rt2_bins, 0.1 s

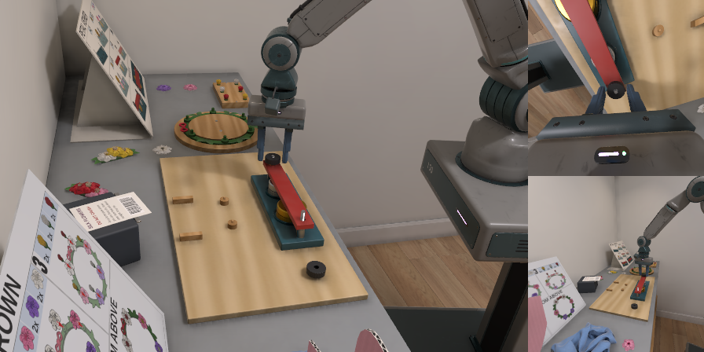R 546 17 82, 0 -1 -100, 99 -11 0, 39. Camera 639 969 586, -7 -86 -50, -100 4 7

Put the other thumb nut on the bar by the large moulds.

0 128 130 135 128 128 127 165
